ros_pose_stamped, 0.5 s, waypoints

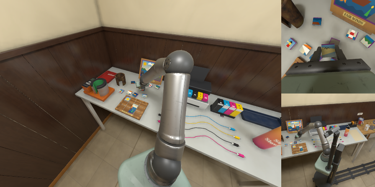R 649 -129 84, 59 -9 -80, -15 -99 0, 47. Base. Head -21 45. Camera 8 121 679, 66 -25 -71, -36 -93 0
pose: {position: {x: 0.6494, y: -0.1286, z: 0.0836}, orientation: {x: 0.947, y: -0.068, z: 0.312, w: 0.025}}
gripper: {position: 0.0471}
base: {forward: 0.0000, left: 0.0000, turn_left: 0.000}
head: {pan: -0.367, tilt: 0.788}

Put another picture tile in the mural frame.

pose: {position: {x: 0.5620, y: -0.0711, z: 0.0743}, orientation: {x: 0.905, y: -0.287, z: 0.298, w: 0.097}}
gripper: {position: 0.0381}
base: {forward: -0.0002, left: -0.0001, turn_left: 0.000}
